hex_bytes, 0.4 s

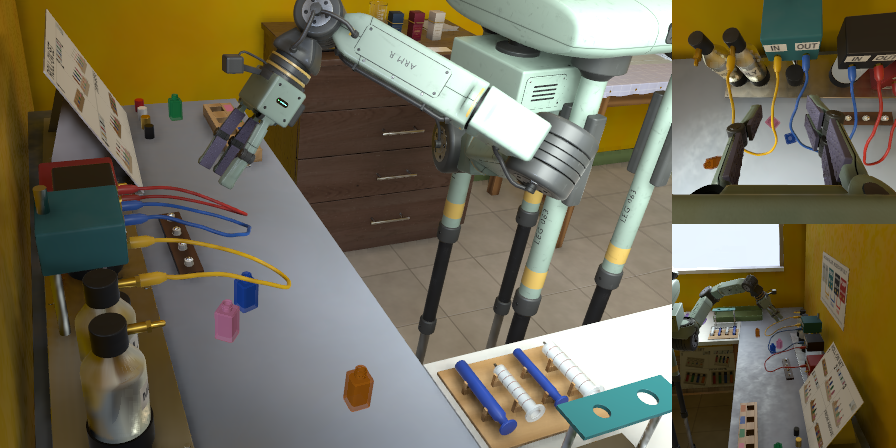R -122 423 809, -50 79 -35, -41 14 90, 56. Base. Camera 674, 5 53 85, 100 -9 0

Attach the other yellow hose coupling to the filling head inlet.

6218EC6458B1A4880C85C800800800
